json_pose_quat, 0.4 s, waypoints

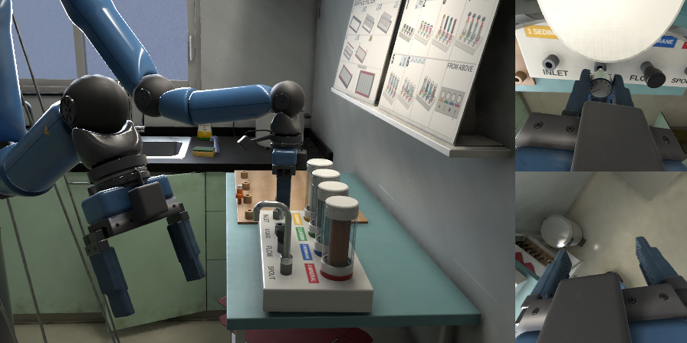R 377 -486 201, 34 -32 -88, -68 -73 0, 94. L 577 -9 132, 0 0 -100, -15 -99 0, 32. Base. Camera 455 -972 486, 6 96 -28, 100 -6 2
{"right": {"position": [0.377, -0.486, 0.201], "rotation": [0.090, 0.903, -0.354, 0.225], "gripper": 0.094}, "left": {"position": [0.577, -0.009, 0.132], "rotation": [0.000, -0.997, 0.077, -0.002], "gripper": 0.032}, "base": [0.000, 0.000, 0.000]}

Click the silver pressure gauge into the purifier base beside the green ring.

{"left": {"position": [0.576, -0.009, 0.131], "rotation": [0.000, -0.997, 0.077, -0.003], "gripper": 0.024}}
